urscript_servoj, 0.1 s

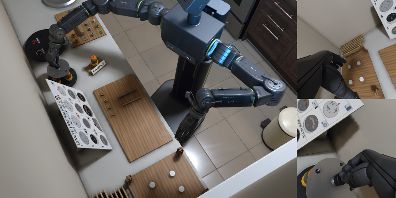R joints 81 73 -90 64 107 -46 -26, 561 -541 156, 0 0 -100, 99 16 0, 0, tips 11 37 103, 19 40 104, 5 44 104, -8 36 48, -18 35 43. L joints 138 69 -126 123 79 -67 54, 482 279 316, 0 0 -100, -100 0 0, 81, tips 13 10 103, 18 -89 104, 3 -90 105, -11 -90 102, -24 -88 86. Torso joints 736. Base. Camera 969 442 1515, -37 -28 -88, -63 77 2
servoj([1.4132, 1.2720, -1.5724, 1.1119, 1.8697, -0.8087, -0.4508]) # right
rq_move(255) # right
set_thumb([0.011, 0.037, 0.103]) # right
set_index([0.019, 0.040, 0.104]) # right
set_middle([0.005, 0.044, 0.104]) # right
set_ring([-0.008, 0.036, 0.048]) # right
set_little([-0.018, 0.035, 0.043]) # right
servoj([2.4082, 1.2115, -2.1905, 2.1384, 1.3830, -1.1670, 0.9442]) # left
rq_move(0) # left
set_thumb([0.013, 0.010, 0.103]) # left
set_index([0.018, -0.089, 0.104]) # left
set_middle([0.003, -0.090, 0.105]) # left
set_ring([-0.011, -0.090, 0.102]) # left
set_little([-0.024, -0.088, 0.086]) # left
set_torso([0.736])
set_base([0.000, 0.000, 0.0000])

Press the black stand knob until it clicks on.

servoj([1.4210, 1.2787, -1.5680, 1.1225, 1.8590, -0.8184, -0.4410]) # right
rq_move(161) # right
set_thumb([0.012, 0.016, 0.104]) # right
set_index([0.019, 0.059, 0.105]) # right
set_middle([0.006, 0.062, 0.105]) # right
set_ring([-0.008, 0.035, 0.053]) # right
set_little([-0.017, 0.033, 0.049]) # right
servoj([2.4112, 1.2142, -2.1896, 2.1411, 1.3839, -1.1698, 0.9438]) # left
set_base([0.000, 0.000, -0.0001])
